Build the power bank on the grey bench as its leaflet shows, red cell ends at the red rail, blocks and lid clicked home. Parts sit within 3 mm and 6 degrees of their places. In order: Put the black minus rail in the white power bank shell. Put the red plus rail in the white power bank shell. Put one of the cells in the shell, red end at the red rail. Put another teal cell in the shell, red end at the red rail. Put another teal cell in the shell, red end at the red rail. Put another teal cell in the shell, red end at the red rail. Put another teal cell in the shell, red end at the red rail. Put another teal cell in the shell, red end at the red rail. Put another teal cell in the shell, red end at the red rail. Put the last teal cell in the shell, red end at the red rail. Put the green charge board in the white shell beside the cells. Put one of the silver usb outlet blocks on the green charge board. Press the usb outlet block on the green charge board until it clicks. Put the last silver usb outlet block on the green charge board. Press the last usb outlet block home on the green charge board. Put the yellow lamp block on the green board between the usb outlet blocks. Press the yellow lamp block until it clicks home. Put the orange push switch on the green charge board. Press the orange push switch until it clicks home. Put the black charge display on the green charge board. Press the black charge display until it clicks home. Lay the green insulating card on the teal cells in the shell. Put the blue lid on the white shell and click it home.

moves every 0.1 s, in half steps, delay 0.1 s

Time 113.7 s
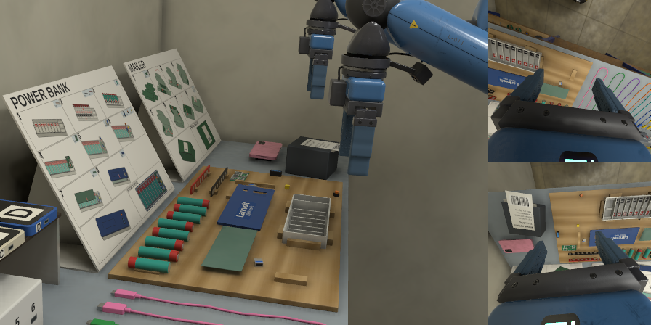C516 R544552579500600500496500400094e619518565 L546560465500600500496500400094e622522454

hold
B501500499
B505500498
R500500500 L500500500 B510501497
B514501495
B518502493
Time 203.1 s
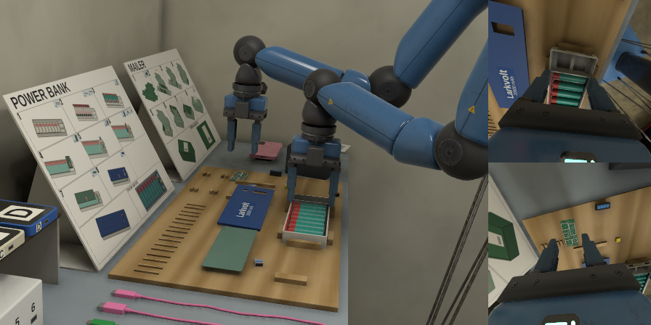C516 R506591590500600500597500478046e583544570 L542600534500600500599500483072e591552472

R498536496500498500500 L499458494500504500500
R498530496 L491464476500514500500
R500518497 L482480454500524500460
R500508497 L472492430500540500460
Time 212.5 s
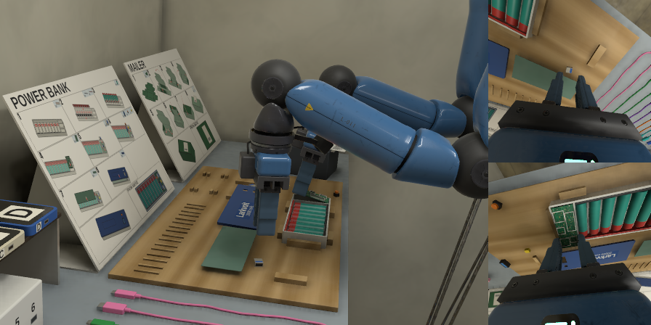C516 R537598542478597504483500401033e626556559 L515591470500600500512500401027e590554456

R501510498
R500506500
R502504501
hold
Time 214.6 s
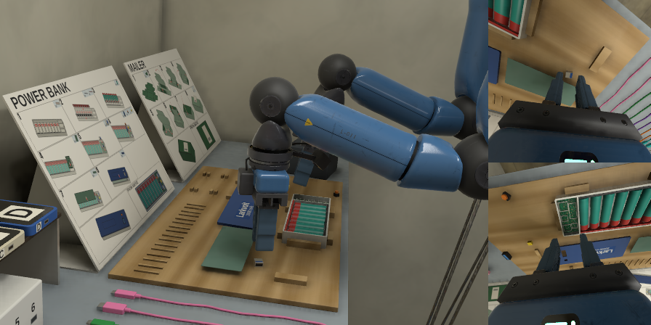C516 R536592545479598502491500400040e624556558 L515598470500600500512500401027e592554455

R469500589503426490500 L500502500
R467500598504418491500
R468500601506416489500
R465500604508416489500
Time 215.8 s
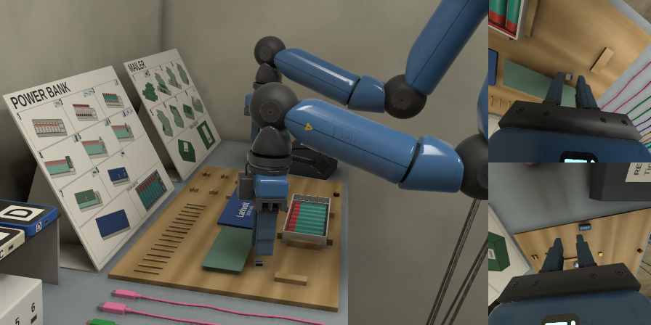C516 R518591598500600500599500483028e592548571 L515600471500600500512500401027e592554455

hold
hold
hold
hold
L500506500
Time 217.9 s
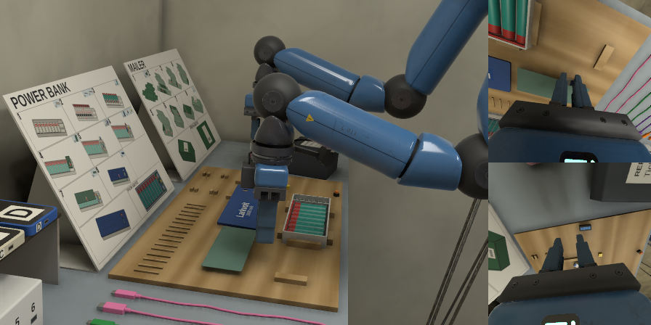C516 R518591597500600500599500483028e592548571 L516596475500600500492500400014e592554456

L522498574501598498500
L522500578501604498500
L522500578500606500500
L524500578500606500500
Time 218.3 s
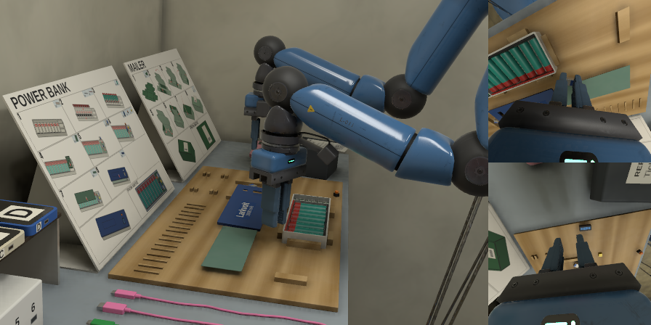C516 R518591598500600500599500483028e592548571 L521596491500600500426500433014e592554459

L523498579501606498500
L522498578501606498500
L523500577502606501500
L522500578502606501500
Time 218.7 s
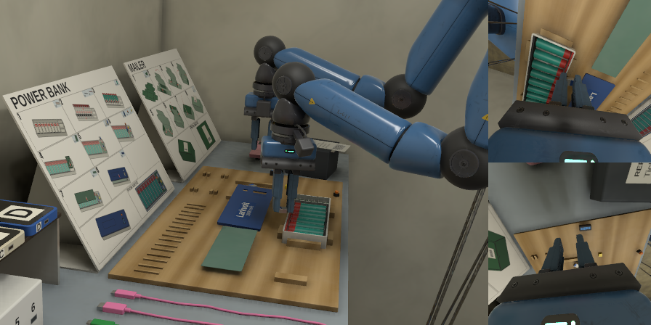C516 R518591597500600500599500483028e592548571 L527595511500600500402500518014e590553465

L522500578501604498500
L523498579501606498500
L524498578500606500500
L523498577502606501500
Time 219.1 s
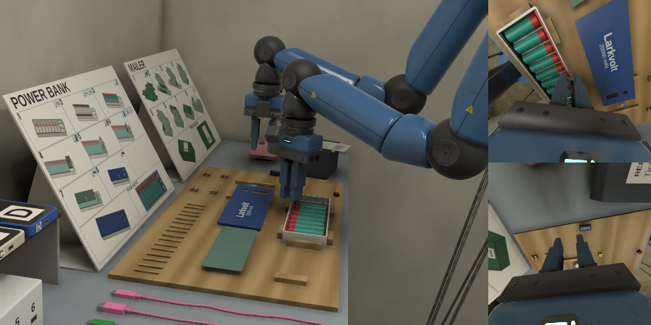C516 R518591597500600500599500483028e592548571 L531595526500600499437501578014e587552470

L521500575503602500500
L518504566501590498500
L516508552500570500500
L510508530502542501500
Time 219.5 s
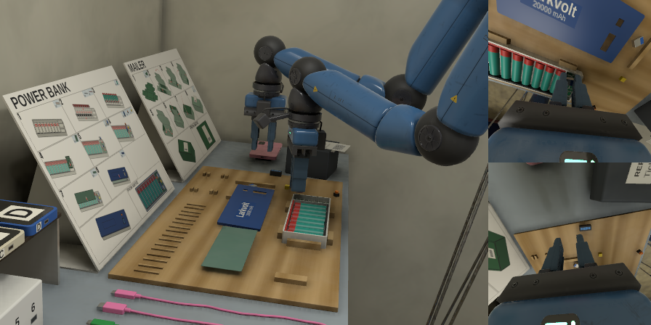C516 R518591598500600500599500483028e592548571 L535596541500600499504501600014e585549479

L503508512502518501500
hold
hold
L500500500500500500500
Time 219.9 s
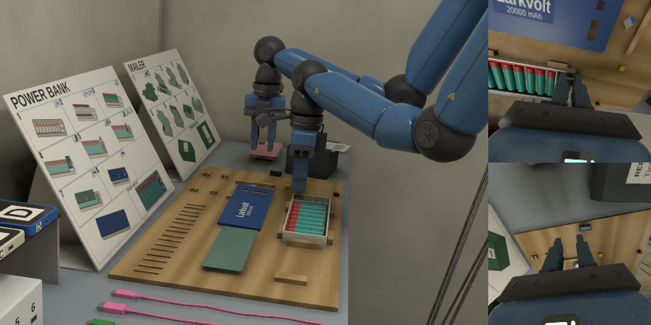C516 R518591597500600500599500483028e592548571 L536598544500600500517500599014e585548481

hold
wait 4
L501502498
L504506498
L504510498
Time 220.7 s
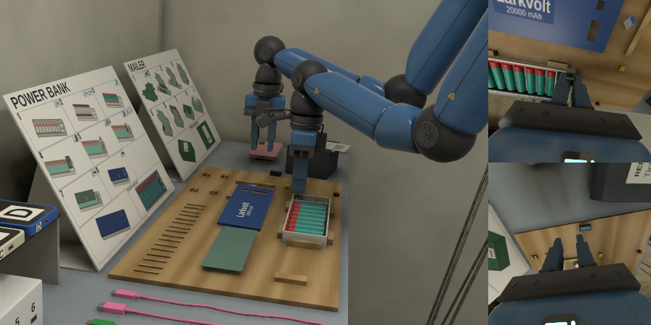C516 R518591597500600500599500483028e592548571 L536598544500600500517500599014e585548481

L501512498
L500510500
L500506500500500500510
L501502498500500500506
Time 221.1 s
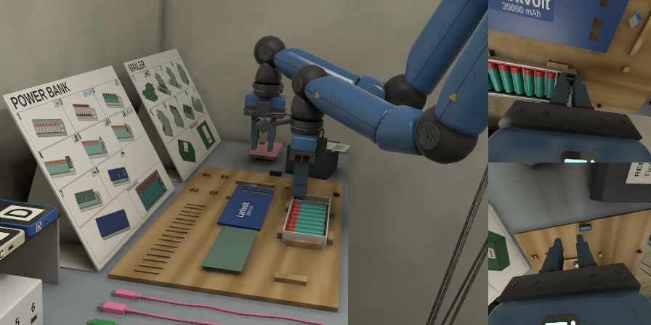C516 R518591597500600500599500483028e592548571 L537600544500600500517500599014e585548481

hold
hold
hold
hold
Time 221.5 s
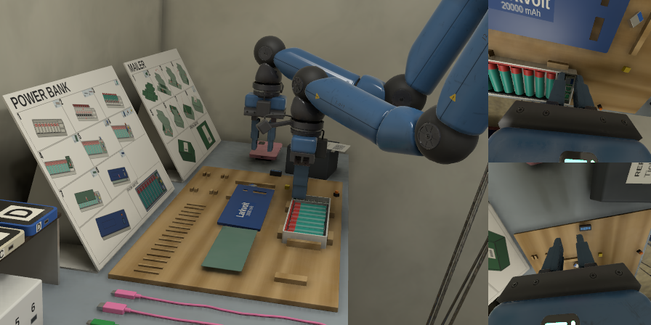C516 R518591597500600500599500483028e592548571 L537601544500600500517500599020e585549480

L504498498
L506496495
L506496495
L506498495
L505498496
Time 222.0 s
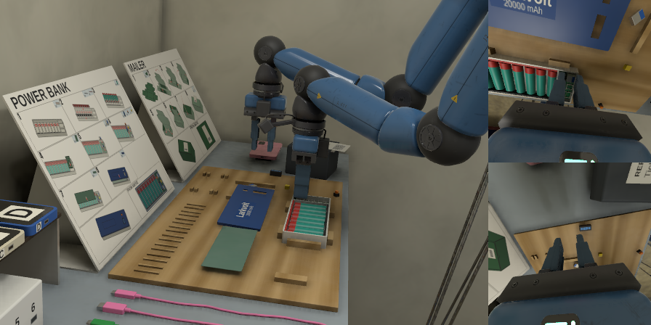C516 R518591598500600500599500483028e592548571 L538600543500600500517500599020e586549480

hold
hold
L500500500500500500480
hold
hold
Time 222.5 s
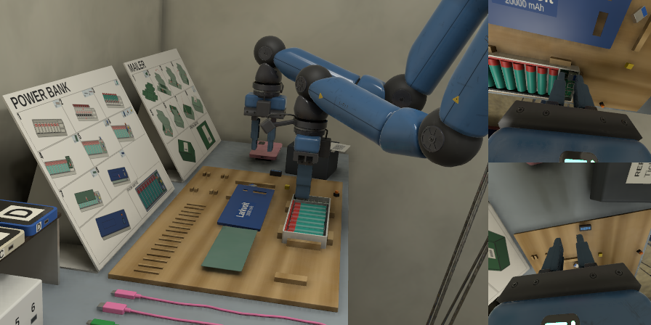C516 R518591598500600500599500483028e592548571 L538600543500600500517500599020e586549479

hold
hold
hold
hold
L500502500
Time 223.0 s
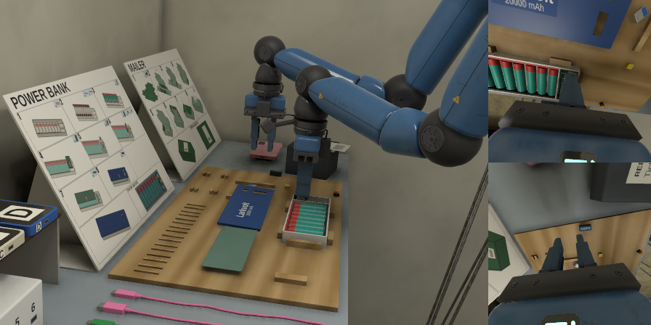C516 R518591597500600500599500483028e592548571 L538600543500600500517500599000e586549479

L500504500
L500508500
L500512500
L501514498
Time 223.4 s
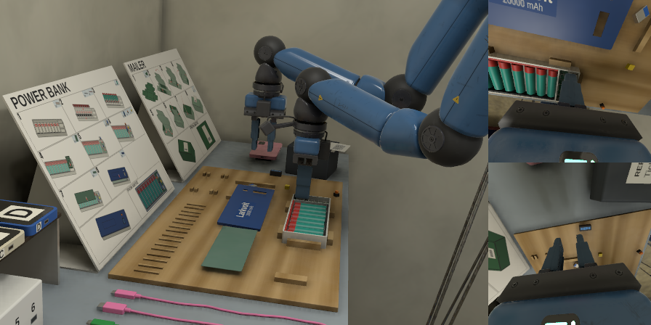C516 R518591597500600500599500483028e592548571 L538601543500600500517500599000e586549479

L501520498
L501522498
L501522498
hold
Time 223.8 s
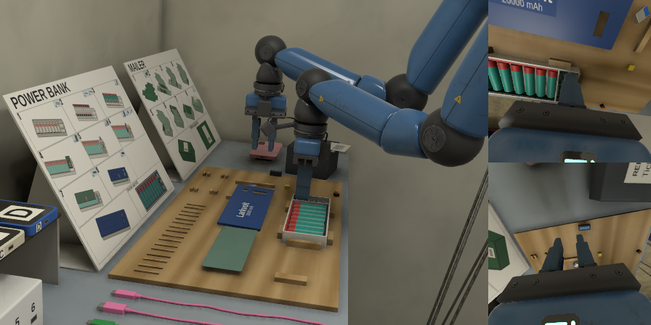C516 R519591597500600500599500483028e592548571 L538601543499600500517500599000e586549479

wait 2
L501514498
L501504498
L501482498
R498500499 L501458498
R499500484 L498450496500496500500
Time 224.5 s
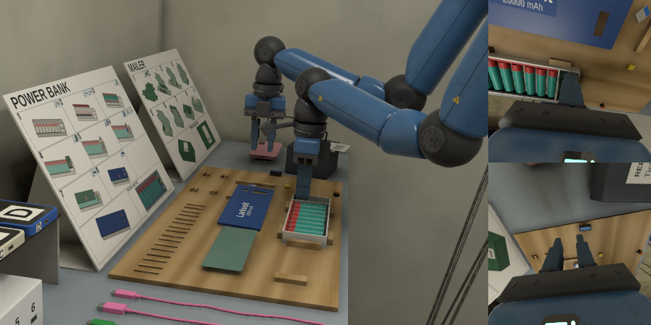C516 R518591598500600500599500483028e592549571 L538600543500600500517500599000e586549479

R497504463 L495458486500492500540
R492508434 L485474466500480500540
R486512412 L472488444500466500540
R484516401 L459496425501452498540
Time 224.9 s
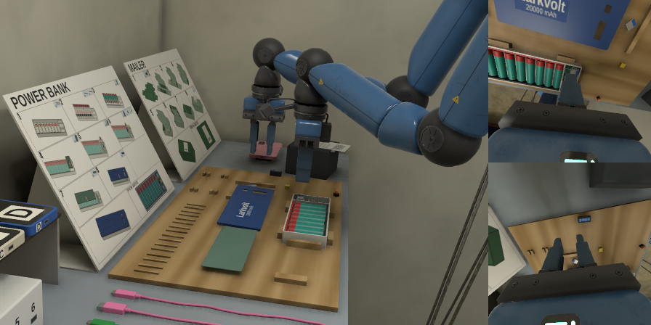C516 R517592590500600500599500483028e592549568 L537591539499600500509500600000e586549478

R485520406 L453500415500444497540
R490524433 L451500411498442499540
R494524461 L454500411499442502540
R499520482 L454500411499442502540
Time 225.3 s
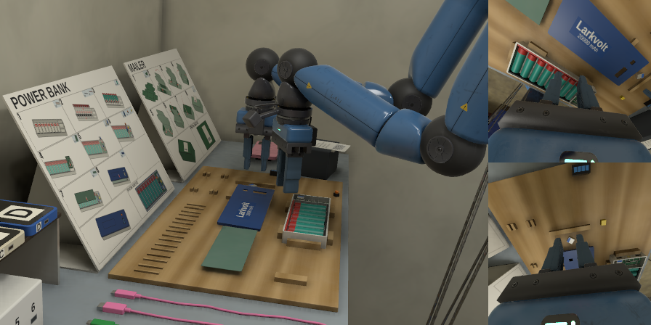C516 R514596571500600501599500483028e592549562 L527591521501600500470500595039e585551471

R501514496 L453500413499442502500
L452500410498442499500
L452500410498442499500
R500500500 L451500411499442502500
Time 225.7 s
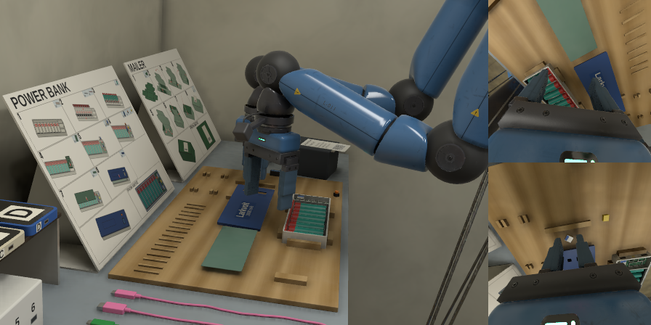C516 R514600569500600500599500483028e593550561 L516591502500600500431500573079e584552465

L451500411499444502500
L454500414500446500500
L460500423500450500500
L469500445497462500500
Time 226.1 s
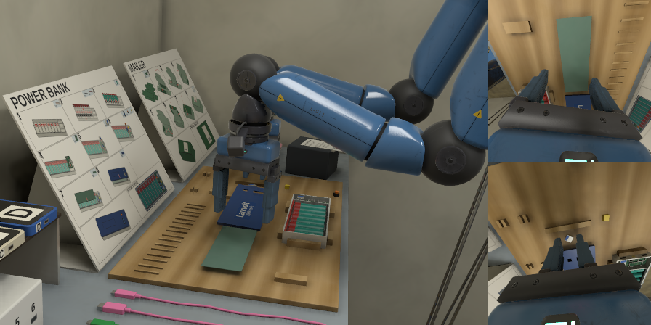C516 R514600568500600500599500483028e593550561 L506591482500600501407500537079e580551460

L481498466497478500500
L492498484499490502500
hold
hold
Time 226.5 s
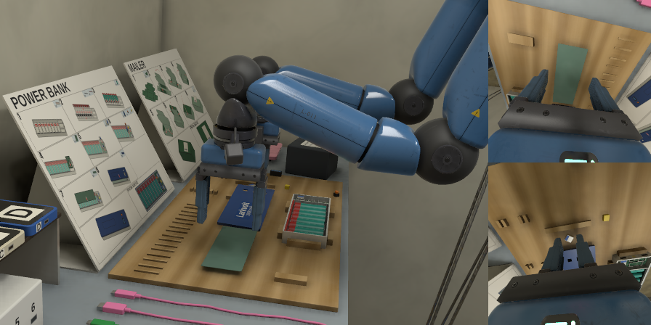C516 R514600568500600500599500483028e593550561 L501591473500600500402500517079e577551458

hold
L500500500
hold
hold
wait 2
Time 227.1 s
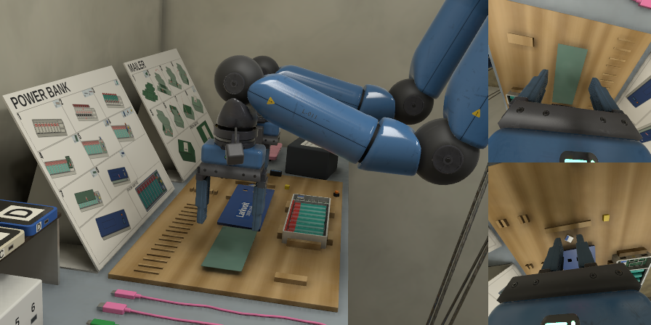C516 R514600569500600500599500483028e593550561 L501591474500600500402500518079e577551458

R499504502
R499512502
R499518502
R500522500
R500520500
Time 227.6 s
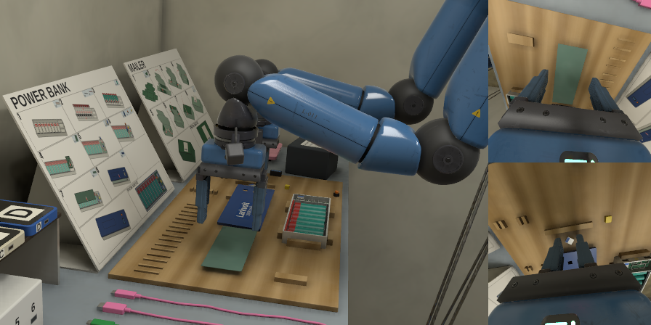C516 R513602569500600500599500483028e593550561 L501591474500600500402500518079e577551458

R502514501
R504506498
R508502496
R515500494
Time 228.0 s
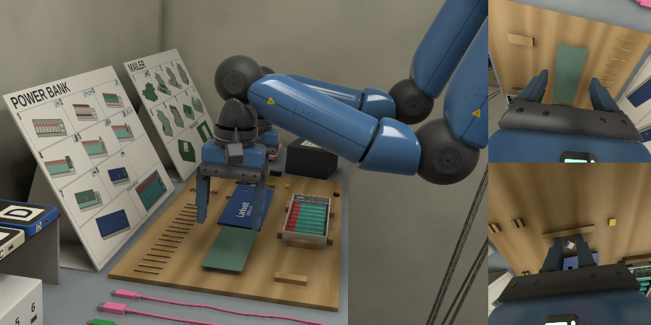C516 R514605569500600500599500483028e593550561 L501591474500600500402500518079e577551458

R522500491
R523498489
R523498489
R522500491
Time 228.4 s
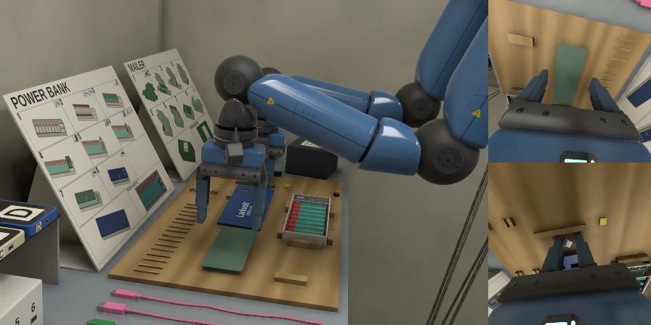C516 R518605567500600500599500483028e597551561 L501591474500600500402500518079e577551458

R515500494
hold
R497500500
R492498501
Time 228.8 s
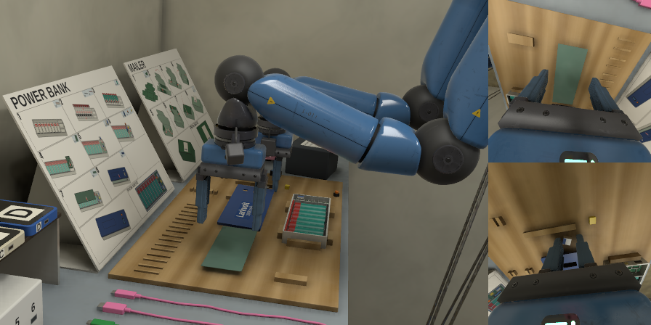C516 R521605565500600500599500483028e600552560 L501591474500600500402500518079e577551458

R492498501
R496500502
R499500502
hold
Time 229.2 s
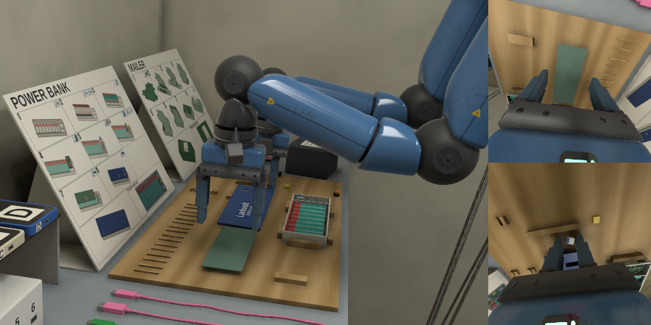C516 R519605566500600500599500483028e599552560 L501591474500600500402500518079e577551458

hold
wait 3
R504500501500518500500
R506500502500536500500
R508500503500542500500
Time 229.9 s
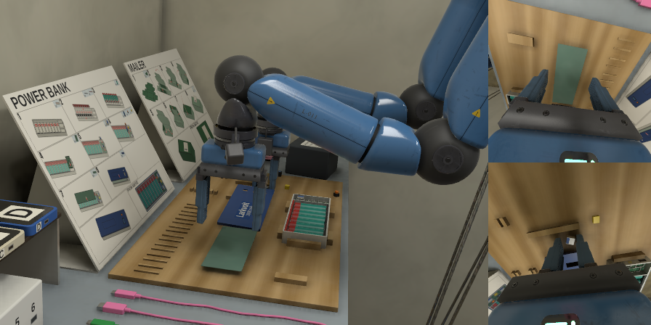C516 R519605566500600500597500478028e599552560 L501591474500600500402500518079e577551458

R508498503500538500484
R503498502500524500500
hold
hold
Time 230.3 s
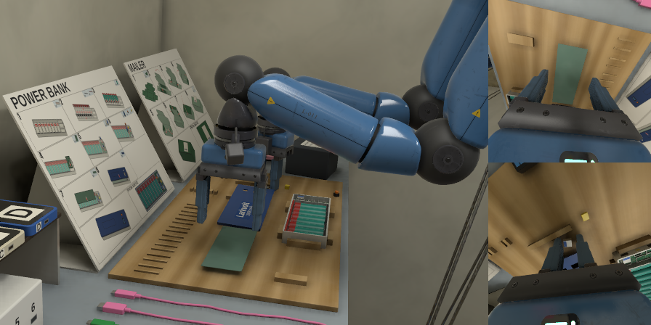C516 R521605567500600500588500453028e600552560 L501591474500600500402500518079e577551458

hold
hold
hold
R500490500
R501480498
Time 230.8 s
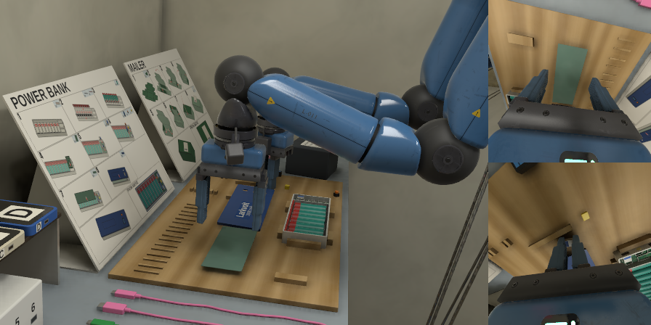C516 R521605567500600500588500453014e600552560 L501591474500600500402500518079e577551458

R504466498500504500500
R509458494500510500500
R523464479500530500500
R543478462500552500500
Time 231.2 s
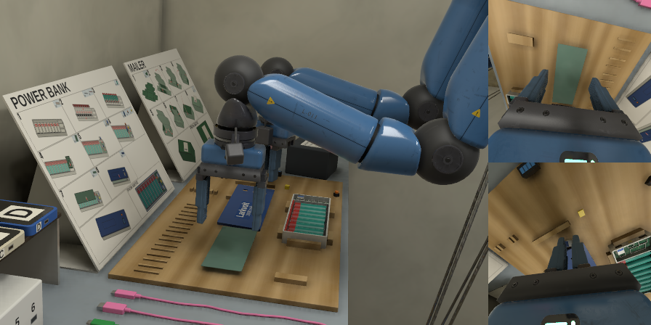C516 R521598566500600500586500450014e600552560 L501591474500600500402500518079e577551458

R562490446500576500500
R574496438500592500500
R578500436500596500500
R576502437498592499500
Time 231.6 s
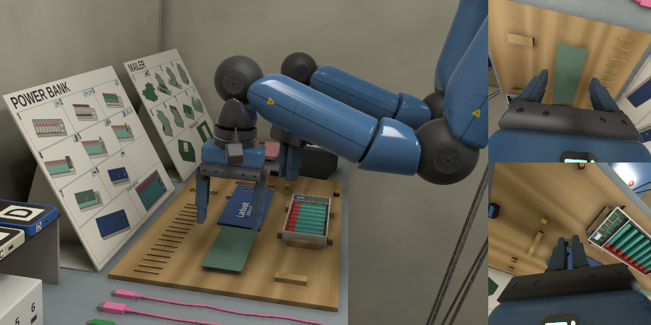C516 R534595555500600501548501413014e612555558 L501591474500600500402500518079e577551458

R563504445498580499500
R549508457498564499500
R529512474500540500500
R513510490500516500500
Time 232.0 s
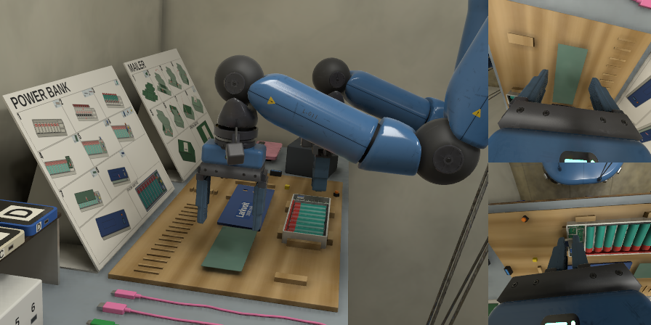C516 R548596543500600501490501400014e624556558 L501591474500600500402500518079e577551458

R505506496498504499500
hold
hold
hold
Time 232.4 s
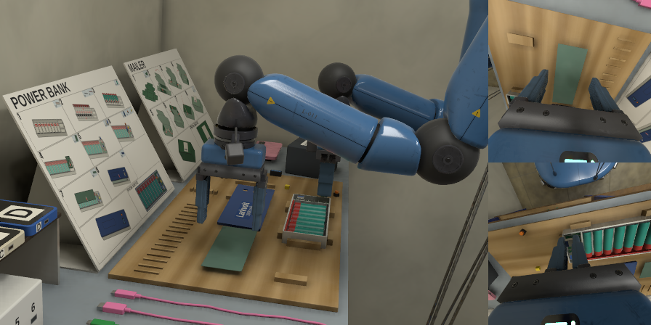C516 R549598542500600500483500402014e626556559 L501591474500600500402500518079e577551458

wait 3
R499502502
R499506502
R499510502
R499512502
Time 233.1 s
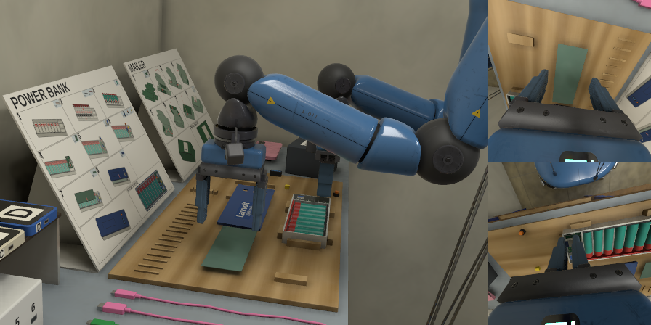C516 R549598542500600500483500402014e626556559 L501591474500600500402500518079e577551458

R500508500
R500506500500502500506
hold
hold
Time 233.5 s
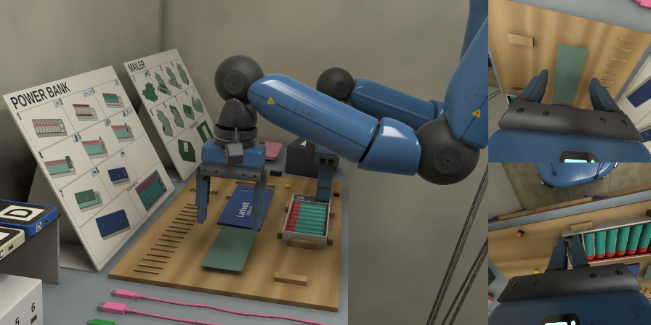C516 R549601542500600500482500402014e626556559 L501591474500600500402500518079e577551458

hold
hold
hold
R498498499
R498496496
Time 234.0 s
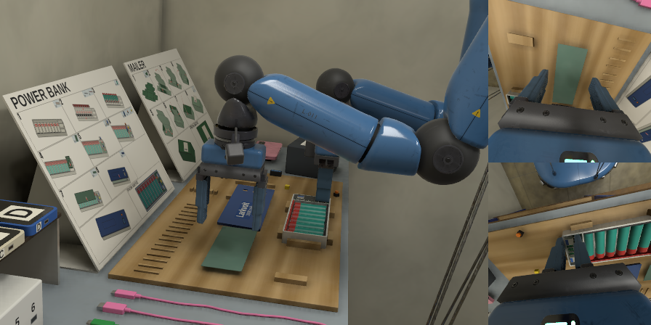C516 R549601542500600500482500402020e626556559 L501591474500600500402500518079e577551458

R496496495
R496496495
hold
R500500500
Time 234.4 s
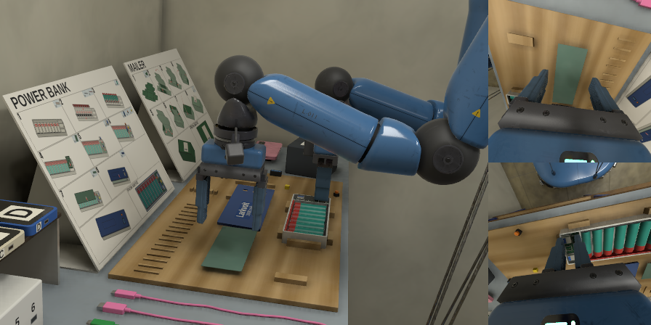C516 R548600541500600500482500402020e625556558 L501591474500600500402500518079e577551458

R500500500500498500480
hold
hold
hold
hold
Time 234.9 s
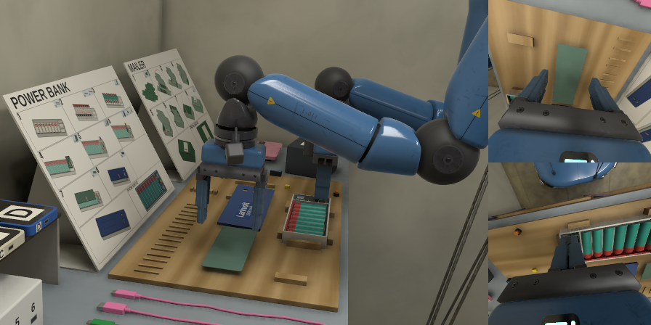C516 R548600541500600500483500402001e625556558 L501591474500600500402500518079e577551458

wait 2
R502502501
R500504500
R500510500
R500512500
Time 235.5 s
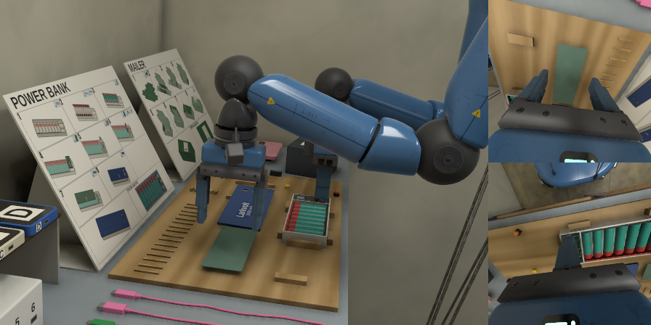C516 R548601541500600500483500402000e625556558 L501591474500600500402500518079e577551458

R500514500
R500520500
R502522501
R502524501
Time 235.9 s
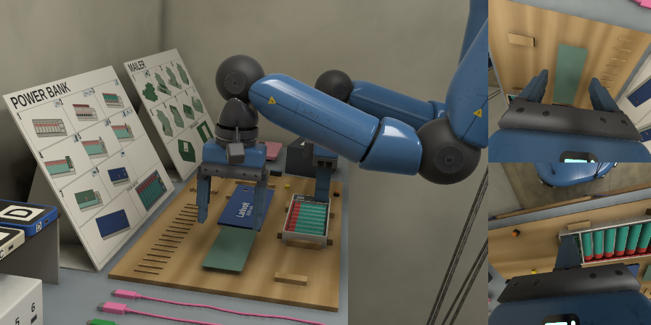C516 R548601541500600500483500402000e625555558 L501591473500600500402500518079e577550458

hold
hold
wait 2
R502514501
R502502501
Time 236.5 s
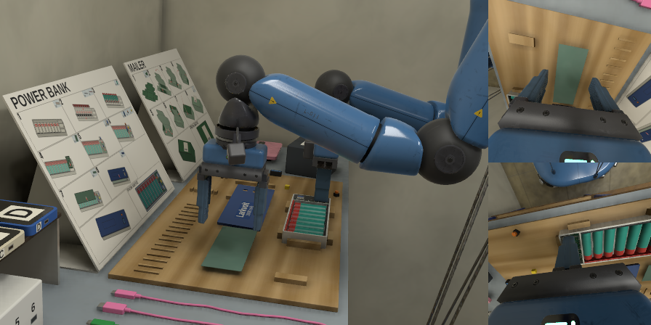C516 R548601541500600501483501402000e625556558 L501591473500600500402500518079e577551458

R500482503
R497464508
R487466528499502502500
R473480553500502500523
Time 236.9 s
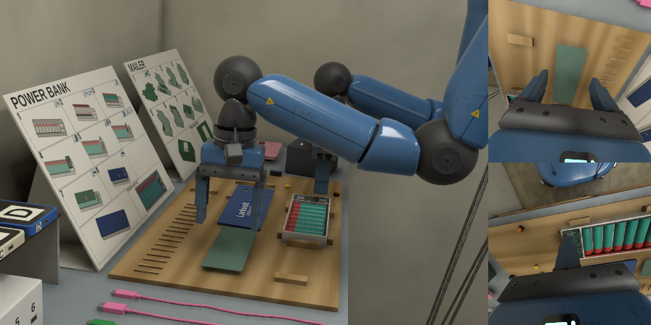C516 R547597542500600500483500402000e624556558 L501591474500600500402500518079e577551458

R461492576500502500500
R451500593500502500500
R449502596502502501500
R453504587502502501500
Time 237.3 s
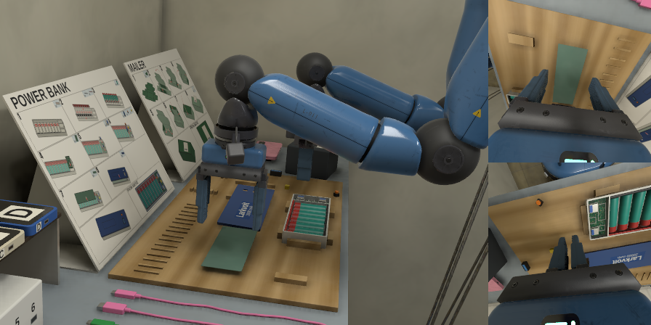C516 R539595560500600499481499402019e617555558 L501591474500600500402500518079e577551458

R468512563
R481518538502502501500
R492518517
R496514505
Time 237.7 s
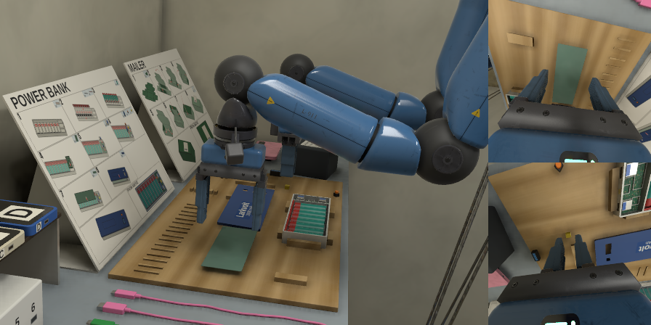C516 R532598572500600500479500402023e610554561 L501591474500600500402500518079e577551458

R500508500
hold
hold
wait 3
R500506500501504498500 L500500500
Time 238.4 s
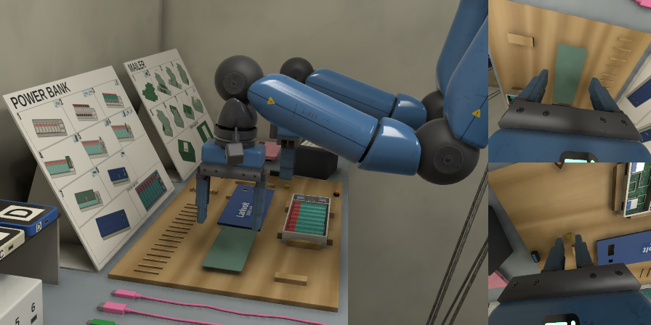C516 R532600572499600500479500402023e610554561 L501591474500600500402500518079e577551458

R500512500501506498500
R500520500500508500500
R503524500498508499500
R500518500
